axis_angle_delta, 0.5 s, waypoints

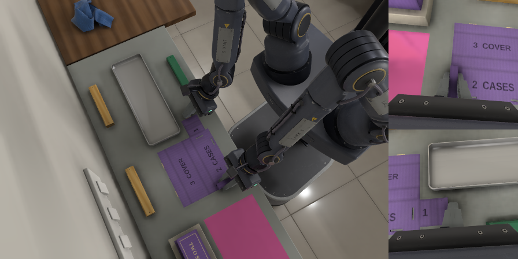R 424 -225 16, 49 -14 -86, -21 -98 4, 0. L 477 32 17, 50 -10 -86, -20 -98 0, 15. Base. Camera 678 135 1021, -22 -28 -93, -78 62 0

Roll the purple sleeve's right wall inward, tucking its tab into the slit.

right position: 0.2 0.9 1.5; rotation: 0.85 0.51 0.09 0.1; gripper: 0.2
left position: -0.1 0.1 -1.0; rotation: 0.33 0.94 0.11 0.6; gripper: 1.2
base: 0.0 0.0 0.0
